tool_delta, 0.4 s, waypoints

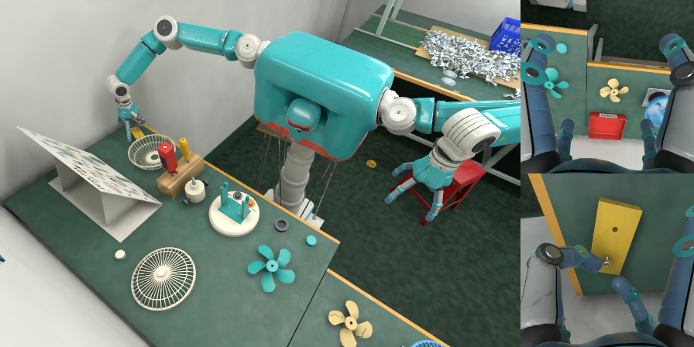R -509 858 928, 0 100 4, -100 0 -8, 19, tips 0 -16 111, 93 0 111, 0 16 111, -93 0 111. L 429 533 386, 0 100 1, 95 0 30, 124, tips 0 69 123, 69 0 124, 0 -69 124, -69 0 124. Base. Camera 901, 6 78 63, 100 -8 0

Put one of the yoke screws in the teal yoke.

R501500505499504489501t500500500i503500497m500500500r497500497 L500500500500500500501t500499500i500500500m500500500r500500500 B500500500
